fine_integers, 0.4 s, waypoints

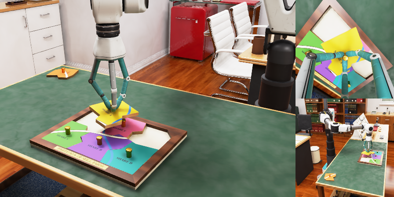R 643 -351 83, 0 0 -100, -23 97 0, 6, tips 0 -8 196, 8 5 198, -9 5 198. Base. Camera 1287 133 471, -79 -45 -41, -50 87 0
64276,-35087,8262,-3563,31210,75,558,0,-791,19639,775,490,19790,-896,547,19804,0,0,0

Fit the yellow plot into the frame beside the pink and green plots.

63409,-42033,4862,-9259,30002,-9,6821,0,2753,17839,-4161,-2273,16390,4208,-2352,16299,-2,42,1
